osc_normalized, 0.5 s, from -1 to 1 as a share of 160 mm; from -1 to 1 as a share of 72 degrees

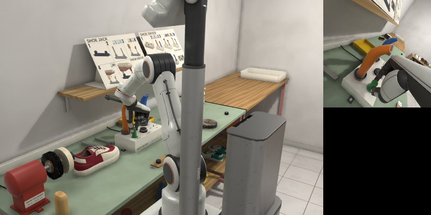R 639 -372 120, 8 -2 -100, 23 -97 4, 8, tips 22 46 176, 22 86 178, 10 64 89, -14 61 80, -31 59 72. Base. Camera -419 726 762, 59 -74 -32, -78 -62 0

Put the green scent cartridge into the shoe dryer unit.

[-0.003, 0.000, -0.179, 0.000, 0.000, 0.000, 1.00, 0.004, 0.024, -0.009, 0.011, -0.036, -0.023, 0.000, 0.000, 0.000, 0.000, 0.000, 0.000, 0.000, 0.000, 0.000, 0.000, 0.000, 0.000]
